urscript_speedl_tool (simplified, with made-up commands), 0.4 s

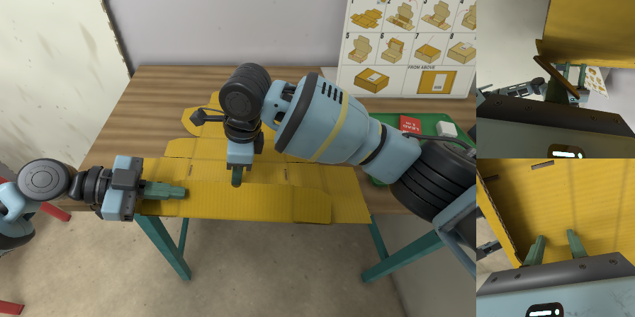R -4 415 315, -8 100 1, 2 0 100, 43. L -118 386 237, 94 34 9, -5 -14 99, 0. Base. Head 0 50. Camera 1251, 0 76 64, 100 0 0

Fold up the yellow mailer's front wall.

right: speedl(in_tool([0.000, -0.001, 0.000, 0.00, 0.00, 0.00]), a=5)
right: rq_move(152)
left: speedl(in_tool([0.014, 0.009, 0.006, 0.00, 0.06, -0.01]), a=5)
left: rq_move(255)
set_base([0.000, 0.000, 0.000])
set_head([0.00, 0.00])
